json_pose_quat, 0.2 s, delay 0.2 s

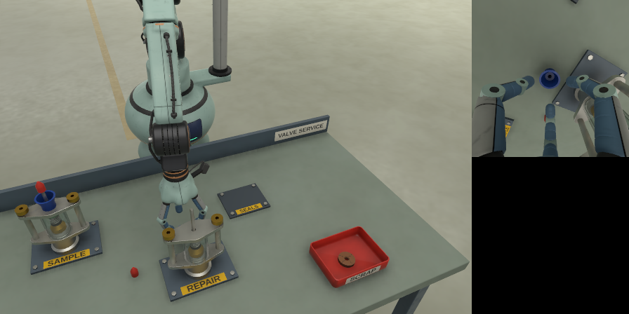R 494 -121 880, 0 0 -100, 100 -8 1, 59, tips 0 -38 146, 32 19 146, -32 19 147. Base. Camera 1126 -243 1566, -73 31 -61, 40 92 0
{"arm": {"position": [0.494, -0.121, 0.880], "rotation": [0.003, 0.734, 0.679, 0.001], "gripper": 0.059, "thumb": [0.000, -0.038, 0.146], "index": [0.032, 0.019, 0.146], "middle": [-0.032, 0.019, 0.147]}, "base": [0.000, 0.000, 0.000]}

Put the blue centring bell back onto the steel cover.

{"arm": {"position": [0.493, -0.121, 0.871], "rotation": [0.003, 0.715, 0.699, 0.001], "middle": [-0.032, 0.018, 0.147]}}
